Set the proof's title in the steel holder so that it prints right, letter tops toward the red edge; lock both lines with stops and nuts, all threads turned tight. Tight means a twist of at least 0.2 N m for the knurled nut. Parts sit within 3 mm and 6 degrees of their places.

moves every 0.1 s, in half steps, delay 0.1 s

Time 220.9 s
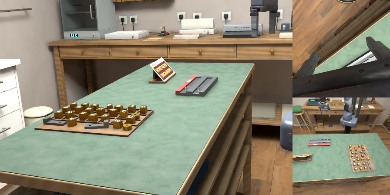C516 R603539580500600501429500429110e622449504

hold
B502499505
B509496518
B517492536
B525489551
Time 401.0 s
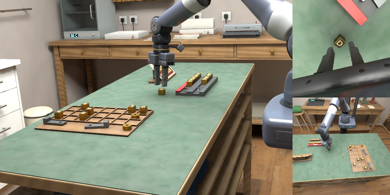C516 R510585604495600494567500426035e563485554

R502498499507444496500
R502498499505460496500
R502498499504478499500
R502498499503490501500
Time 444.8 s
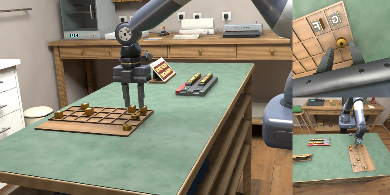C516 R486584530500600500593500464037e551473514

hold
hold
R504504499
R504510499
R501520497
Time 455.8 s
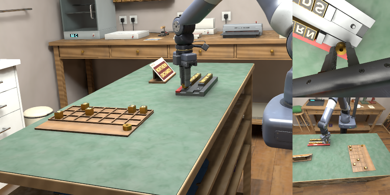C516 R534587603499600501522501403023e574474552

R502498499499610498500
R502498499500608500500
R502498499500610500500
R502498499500610500500
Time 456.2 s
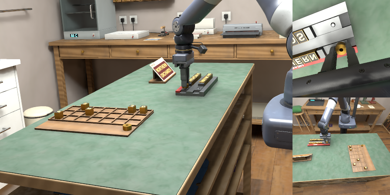C516 R534587603500600501444500417023e573474552

R502498499500608500500
R502498499500608500500
R502498499500610500500
R502498499500610500500
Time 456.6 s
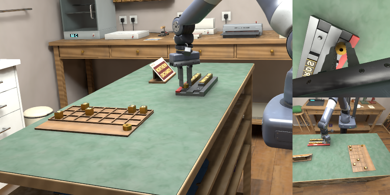C516 R534587603500600500403500475023e573474552

R502498499500608500500
R502498499499610498500
R502498499499608498500
R502498499500608500500
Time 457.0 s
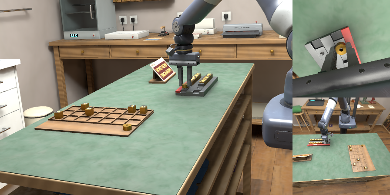C516 R534587603500600500415499553023e573474552

R502498499500610500500
R502498499499608498500
R502498499500610500500
R502498499500608500500
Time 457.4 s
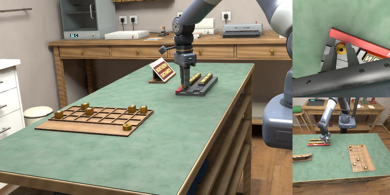C516 R534587603500600500481500598023e573474552

R502498499500608500500
R502498499500602500500
R502498499500564500500
hold
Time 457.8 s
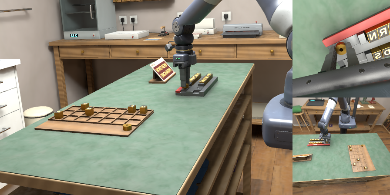C516 R534587603500600500562500579023e573474552

hold
hold
R502498499500500500510
hold
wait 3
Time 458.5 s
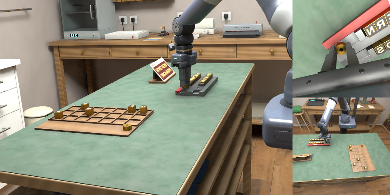C516 R534587603500600500565500576023e573474552

hold
R501498497500476500500
R501498497500436500500
R502500499500408500500
